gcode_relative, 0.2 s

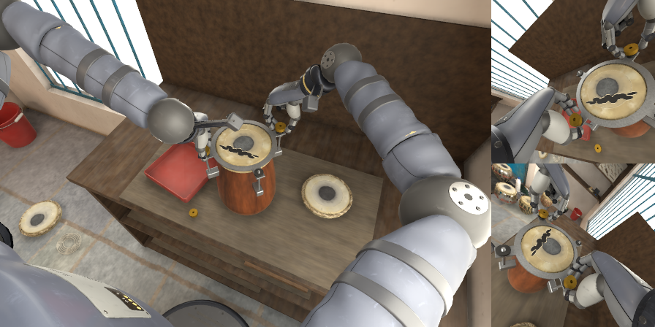R 614 -64 295, 0 -1 -100, 7 100 -1, 26, tips 16 27 125, 24 68 126, 6 67 125, -10 43 56, -22 42 51. L 467 78 295, -1 1 -100, -89 -45 0, 28, tips 15 -24 125, 24 -68 126, 6 -68 125, -10 -42 56, -22 -41 51. Base. Camera 143 -209 789, 53 29 -80, 43 -90 -4

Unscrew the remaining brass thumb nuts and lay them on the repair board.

T1 G91 G1 X-1.0 Y0.0 Z0.2 A0.0 B-0.3 C-17.6 S25.5
T1 M100 (ring) 0.1 -1.2 2.1
T2 G91 G1 X-0.2 Y-0.3 Z0.3 A-0.2 B-0.2 C-17.9 S27.3
T2 M100 (thumb) 0.0 -1.4 -1.0
T2 M100 (index) 0.0 0.6 -1.0
T2 M100 (ring) 0.0 1.2 5.4
T2 M100 (little) -0.1 0.2 3.2
